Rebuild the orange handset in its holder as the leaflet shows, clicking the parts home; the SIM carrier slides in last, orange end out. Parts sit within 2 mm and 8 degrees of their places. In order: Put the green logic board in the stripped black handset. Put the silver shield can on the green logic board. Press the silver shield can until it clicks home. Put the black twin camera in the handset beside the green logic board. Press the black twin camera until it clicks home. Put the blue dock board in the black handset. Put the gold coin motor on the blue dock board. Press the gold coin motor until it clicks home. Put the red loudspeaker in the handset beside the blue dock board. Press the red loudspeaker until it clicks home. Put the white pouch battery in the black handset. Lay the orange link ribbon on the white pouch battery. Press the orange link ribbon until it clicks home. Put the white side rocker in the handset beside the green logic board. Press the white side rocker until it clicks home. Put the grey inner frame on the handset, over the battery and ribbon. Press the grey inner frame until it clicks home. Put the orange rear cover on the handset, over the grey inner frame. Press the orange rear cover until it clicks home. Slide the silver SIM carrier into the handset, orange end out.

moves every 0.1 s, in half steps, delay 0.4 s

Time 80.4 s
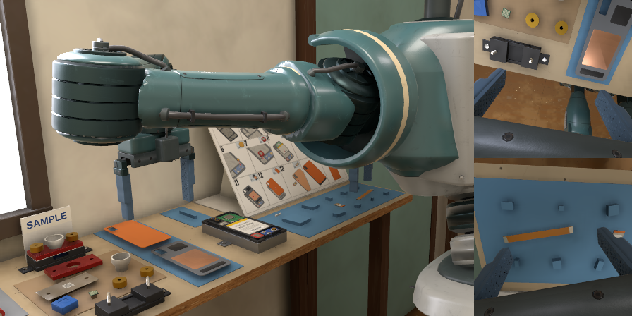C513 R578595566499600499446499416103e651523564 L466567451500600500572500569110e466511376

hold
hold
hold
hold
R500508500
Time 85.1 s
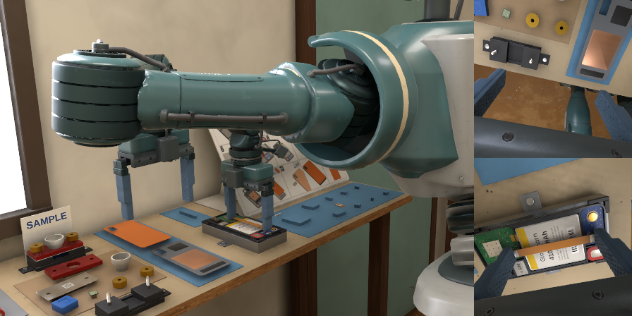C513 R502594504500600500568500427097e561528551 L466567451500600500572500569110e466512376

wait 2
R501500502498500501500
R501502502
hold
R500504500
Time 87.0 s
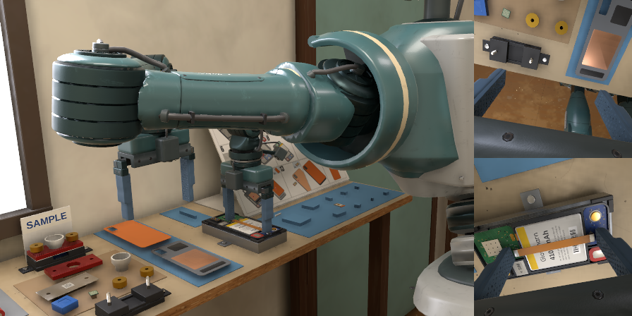C513 R502595504499600500568501427101e561528551 L466567451500600500572500569110e466512376

R499498498
hold
hold
R500500500500500500481
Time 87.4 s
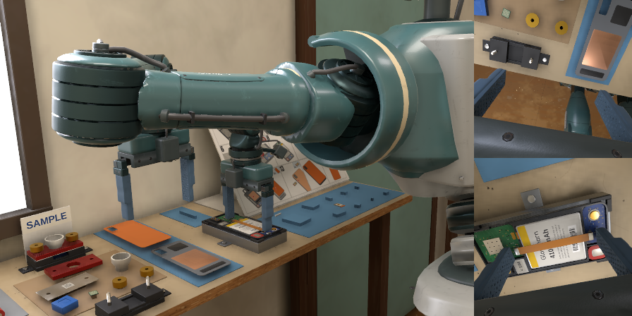C513 R502594504499600500568501427101e561528551 L466567451500600500572500569110e466512376

hold
hold
hold
hold
hold
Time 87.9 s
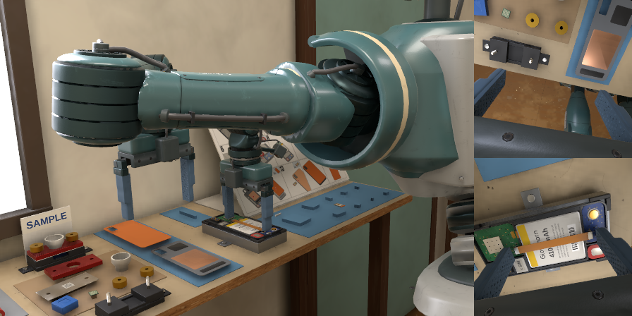C513 R502594504500600500568501427099e560527550 L466567451500600500572500569110e466512376

R500502500
R500508500
R500514500
R500514500
R500520500
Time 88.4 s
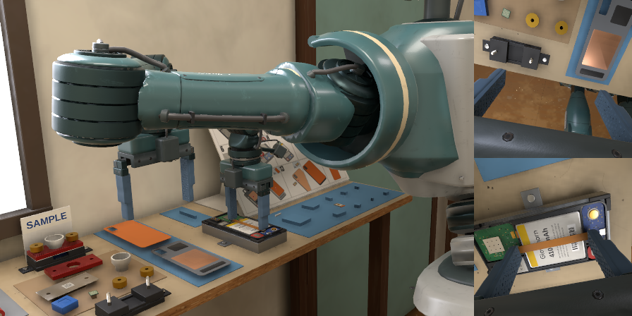C513 R502594504500600500568501427082e560527550 L466567451500600500572500569110e466512376

R500526500
R501530502
R501534502
R501536502
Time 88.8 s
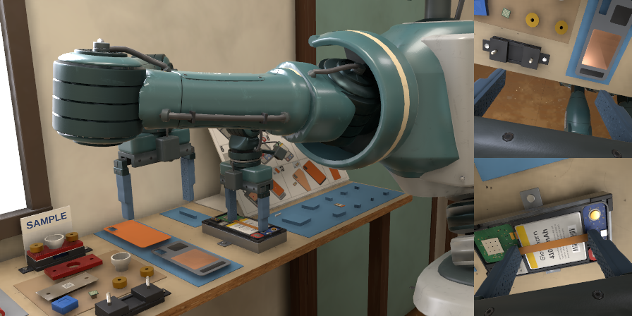C513 R502595504499600500568501427082e560528550 L466567451500600500572500569110e466511376

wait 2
R505514506
R511494517
R529480548499496498500
R544470575500494500460
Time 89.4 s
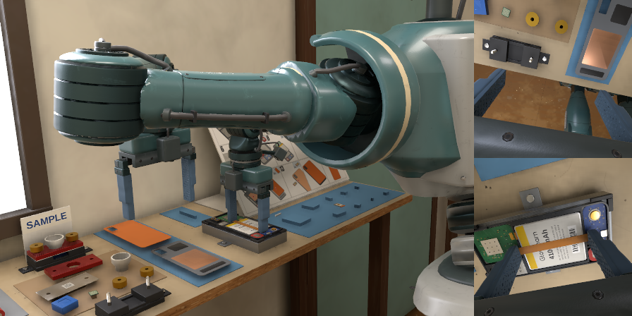C513 R502595504499600500568501427082e560528550 L466567451500600500572500569110e466511376

R552480588500492500460
R553500590500492500460
R550520585500494500460
R545534576500494500460
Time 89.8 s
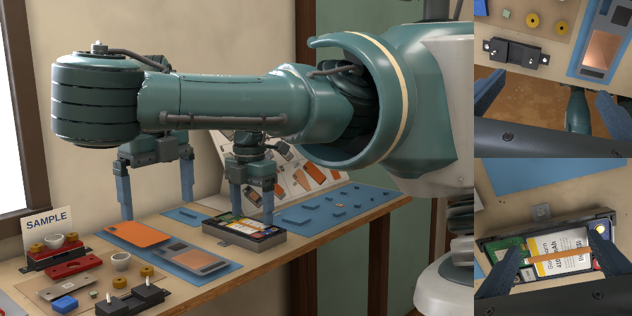C513 R506592511500600500569500428081e564527554 L466567451500600500572500569110e466512376

R530536553502494499460
R517530529
R508518514
hold
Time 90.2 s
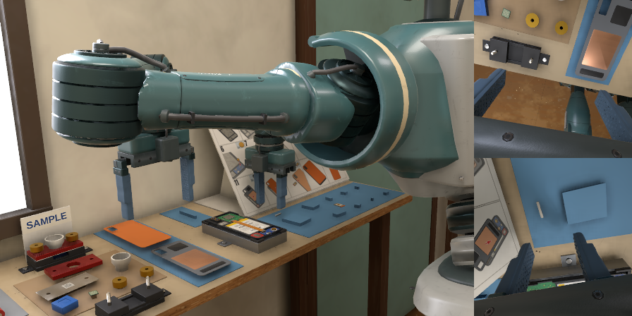C513 R517593530499600500573501432045e581525565 L466567451500600500572500569110e466512376

hold
hold
hold
hold
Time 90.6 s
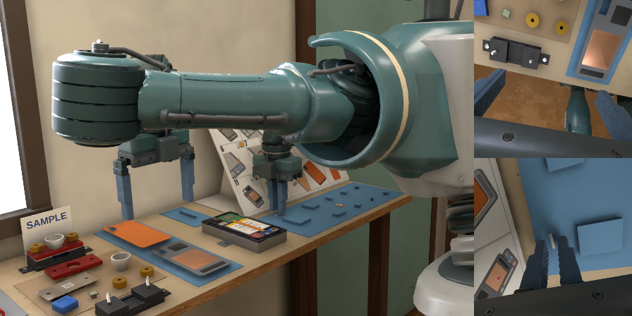C513 R521599536500600501575501433009e587528567 L466567451500600500572500569110e466512376

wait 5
R501506502
R500512503
R500514503
R500514500
hold
hold
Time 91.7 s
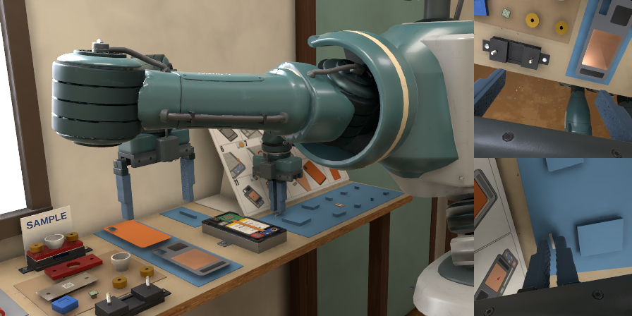C513 R521599536500600501575501433009e587528567 L466567451500600500572500569110e466512376

R500500500500500500497
hold
hold
hold
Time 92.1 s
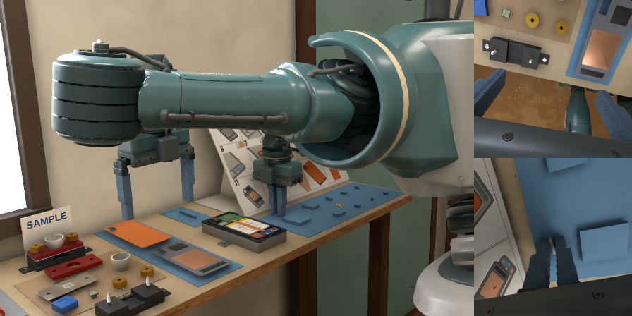C513 R521602536500600501574501433009e587529567 L466567451500600500572500569110e466512376

hold
R500500500500500500497
hold
hold
R496480498500496500508
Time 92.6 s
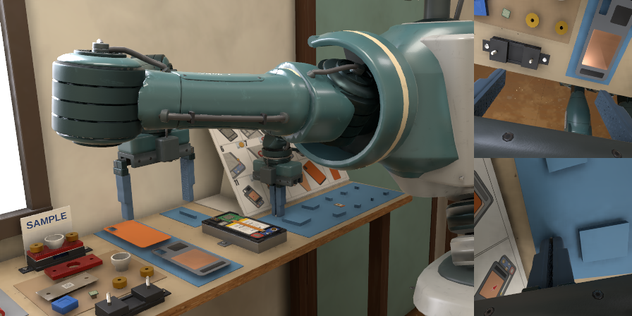C513 R521602536500600501575501433003e587529567 L466567451500600500572500569110e466512376

R491458494501488502500
R480452487505458504500
R470458477508428504508
R463468471510412503500
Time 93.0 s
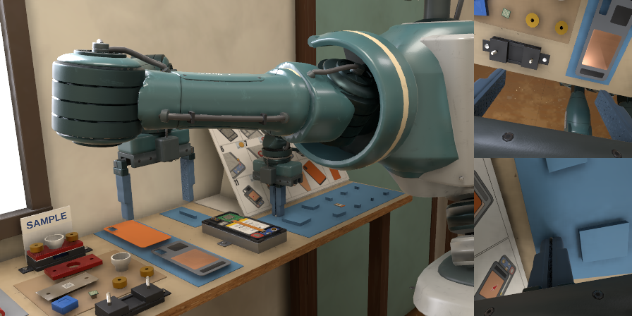C513 R521602536500600501575501433002e587529567 L466567451500600500572500569110e466512376

R456478468510408503500e453478478
R452490466511408502500e451480475
R451500465513410500500
R453508465514414499500
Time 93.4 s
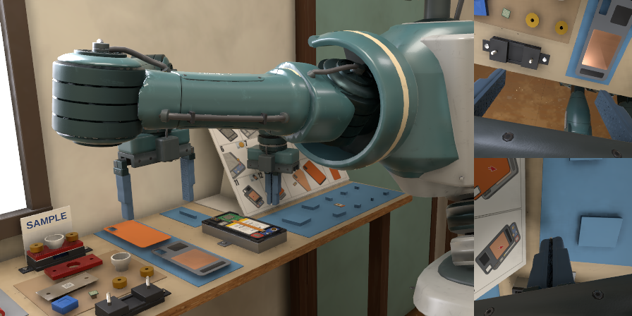C513 R517593533497600504591504459003e584525566 L466567451500600500572500569110e466512376

R456512468514420499500
R467514477510440500500
R482516486507464500500
R494512495503484500500
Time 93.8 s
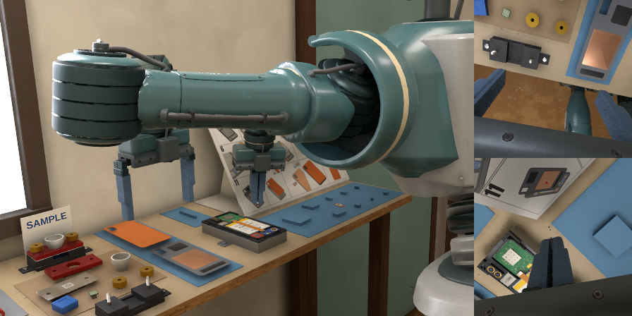C513 R507590526492599509596505527003e573521561 L466567451500600500572500569110e466512376

R498504497
R500500500500500500500
hold
hold
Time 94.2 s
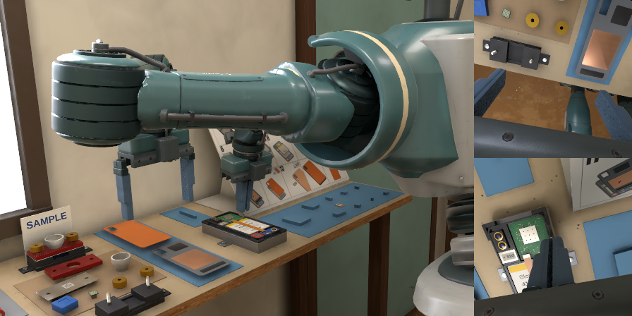C513 R499593521488598513575500567003e566521556 L466567451500600500572500569110e466511376

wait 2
R500502500
R500504503
R501506502
R500506500
R502504499
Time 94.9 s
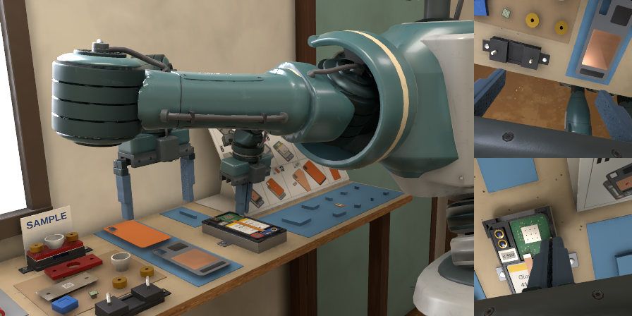C513 R499593520488598513573500568003e566522555 L466567451500600500572500569110e466511376

R502502499498500497500
R502502499485500486500
R499502498475500477500
R499502498479500483500
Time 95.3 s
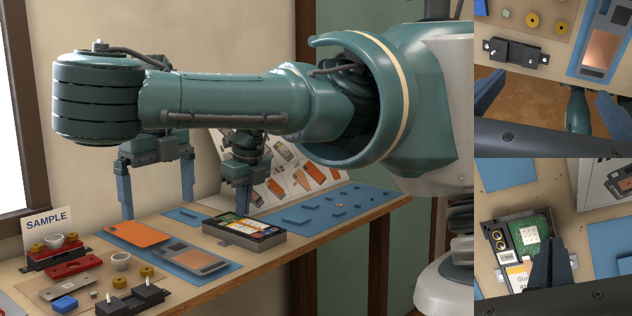C513 R499594521488598513573500568003e566522555 L466567451500600500572500569110e466511376

hold
hold
hold
hold
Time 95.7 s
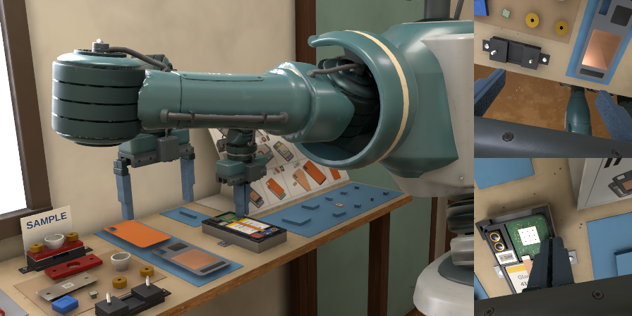C513 R499595520499600501573500568003e565524555 L466567451500600500572500569110e466511376

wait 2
R500500500500500500510
R500500500500500500506
R500498500
R500492500
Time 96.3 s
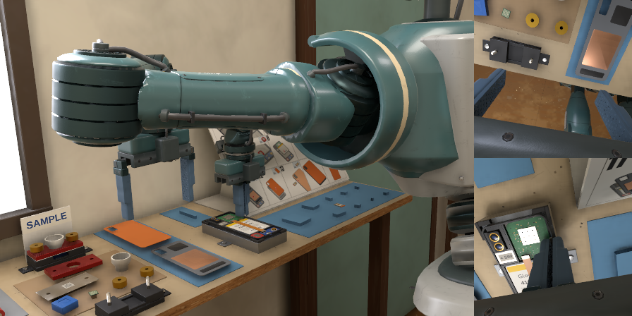C513 R499595520500600500573500568003e565525555 L466567451500600500572500569110e466511376

R500490500
R500494500502500499500
hold
hold
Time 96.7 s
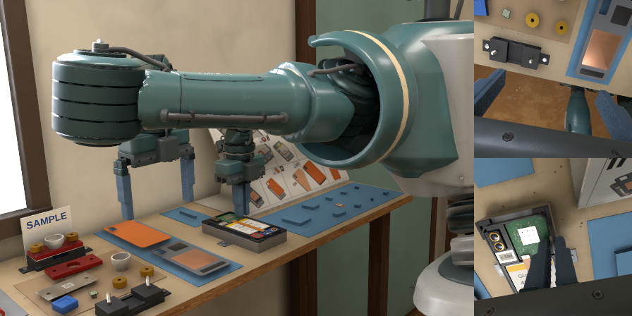C513 R499595520500600500573500568007e565525555 L466567451500600500572500569110e466511376

hold
R500500500500498500493
hold
hold
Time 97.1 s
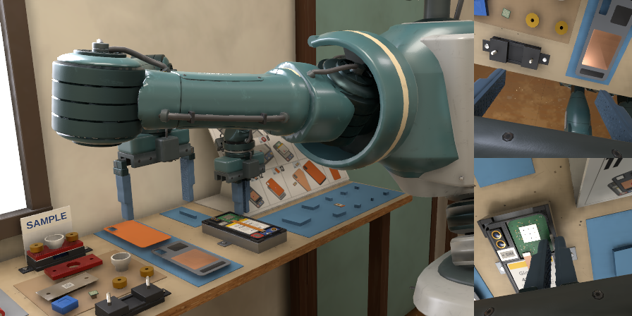C513 R499593520500600500573500568007e565524554 L466567451500600500572500569110e466511376

hold
R500502500
R500508500
R500512500
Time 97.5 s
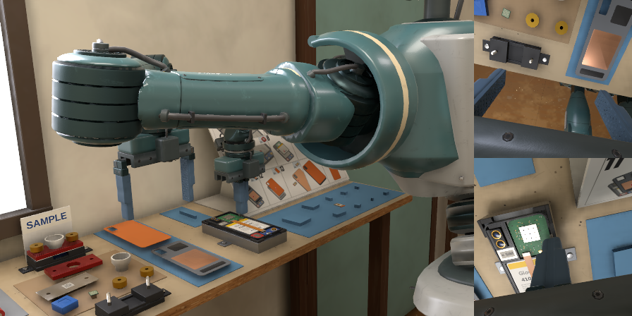C513 R499593520500600500573500569000e565524554 L466567451500600500572500569110e466511376

R500514500
R500518500
R501524502
R500528500
R501532502
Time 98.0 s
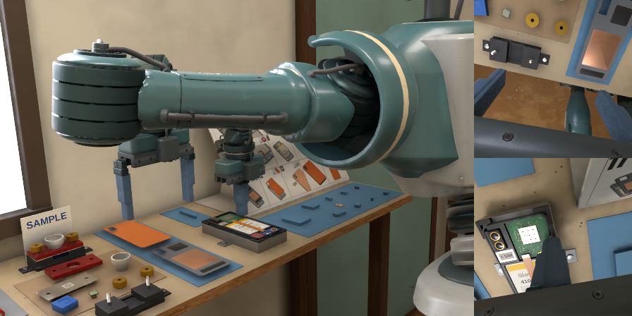C513 R499595520500600500573500569000e565525554 L466567451500600500572500569110e466511376

R501534502
hold
hold
hold
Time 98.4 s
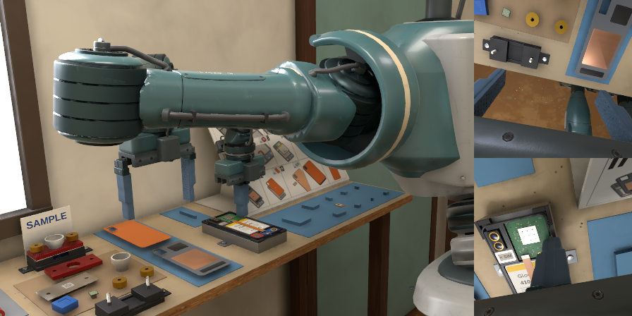C513 R499595520500600501573500569000e565525554 L466567451500600500572500569110e466511376

R507512502 L499518518500500500472
R519490505 L502536536
R554474514 L507552550
R584460522500502500540 L512562562
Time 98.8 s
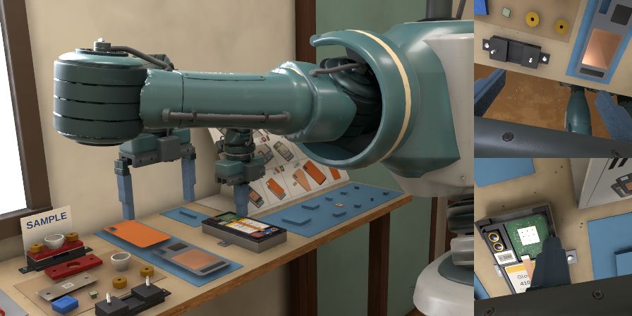C513 R499595520500600501573500569000e564525554 L466567451500600500572500569110e466511376

R598458523 L512570569500502500500
R598458523500500500500 L512574572
R601458524 L513570570e478498597
R601456524 L514562568502500499500
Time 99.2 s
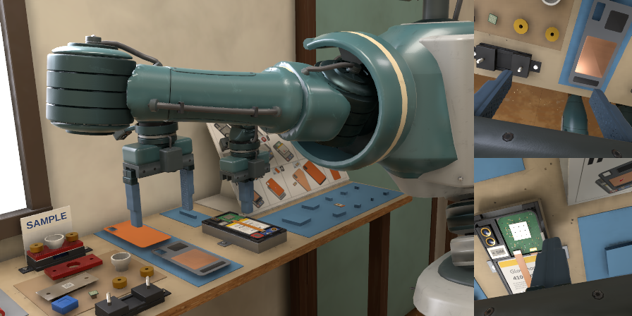C513 R505592522500600500573500569000e569523558 L467574458500600500572500569090e462509384

R602456525 L509548551
R600458522499500498500 L505534529
R597458522e610478512 L502518513
R589462521e600480502
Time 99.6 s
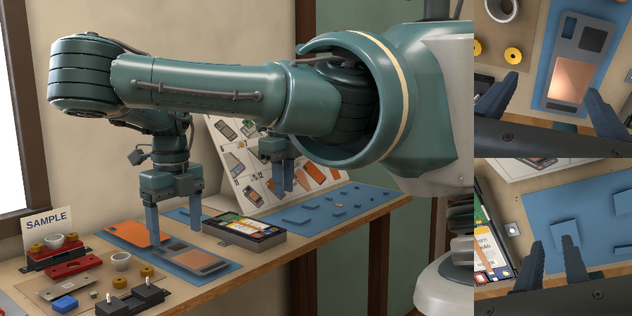C513 R526584527500600501573500568027e588517568 L469589473500600499573500568082e456508404

R569470518
R547480512
R524490505
hold
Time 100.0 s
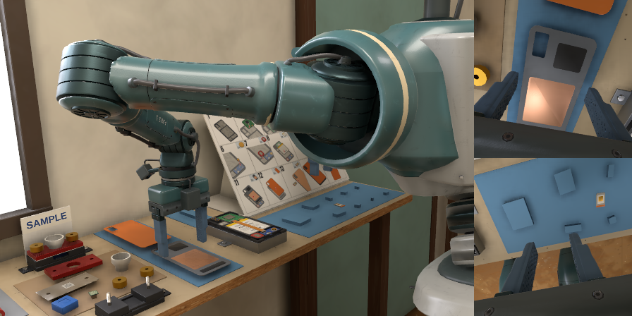C513 R548574532499600500573500568040e611512572 L471597480501600499573500568082e455510415

R500500500
hold
hold
hold
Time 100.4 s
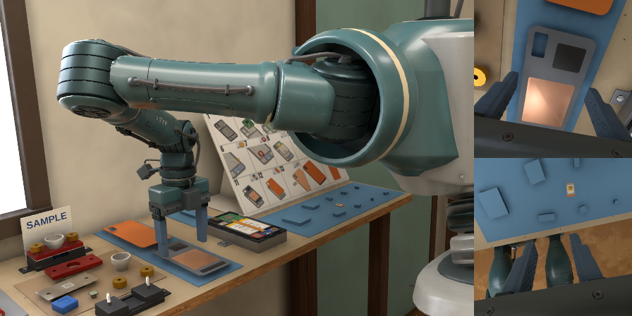C513 R559570534500600500573500568040e624511572 L471597480501600500573500569082e455510415

hold
L497506500
L497512500
L500516500
L500514500
L500510500
L500506500
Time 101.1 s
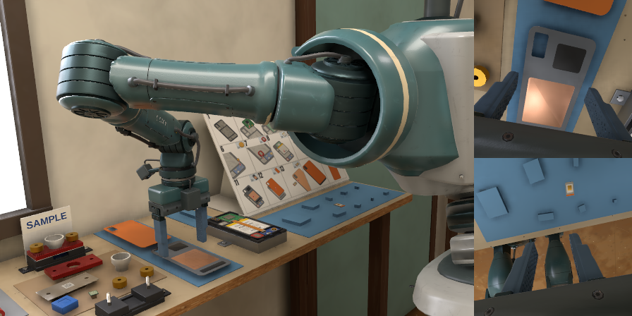C513 R559570534500600500573500568040e624511572 L471597480501600500573500569082e455510415

L500504500
hold
hold
L498500501500500500497
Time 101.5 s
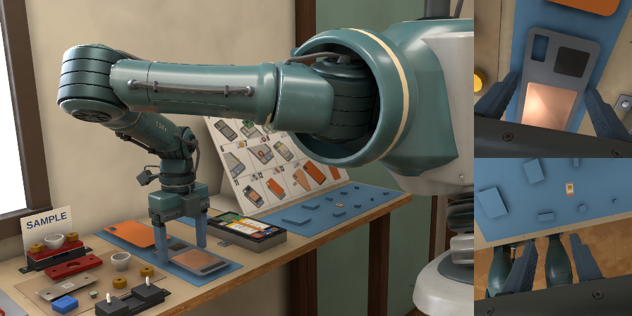C513 R559570534500600500573500568040e624511572 L470600480501600500573500568082e454511415

L500500500500500500496
L500500500
L500500500500500500497
hold
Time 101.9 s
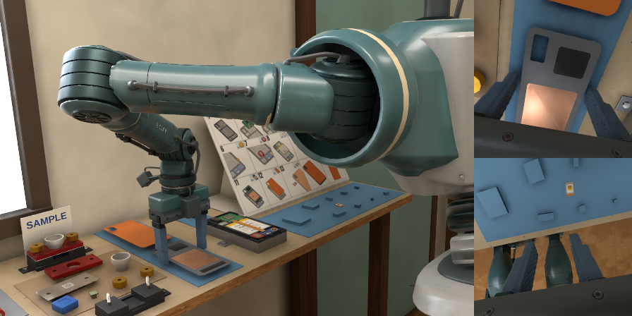C513 R559570534500600500573500568040e624511572 L470601480501600500573500569082e454512415

L500500500500500500497
hold
hold
L500500500500500500496
